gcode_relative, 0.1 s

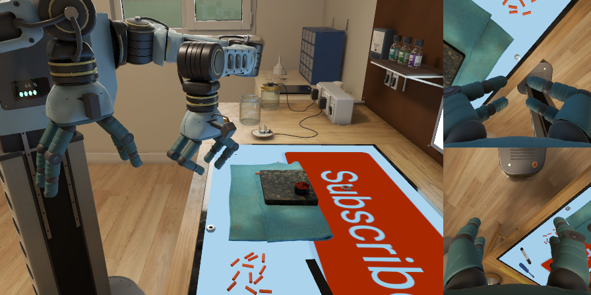R 403 -49 219, 0 0 -100, 0 100 0, 112, tips 19 -66 131, 19 66 131, -19 66 131, -19 -66 131. L 402 174 134, 0 0 -100, -10 -99 0, 26, tips 19 21 109, 19 -21 109, -19 -21 109, -19 21 109. Camera 877 -216 449, -68 62 -39, 68 73 -1

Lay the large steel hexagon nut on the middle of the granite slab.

T2 G91 G1 X0.3 Y-0.3 Z-13.9 A0.0 B0.0 C0.0 S25.7
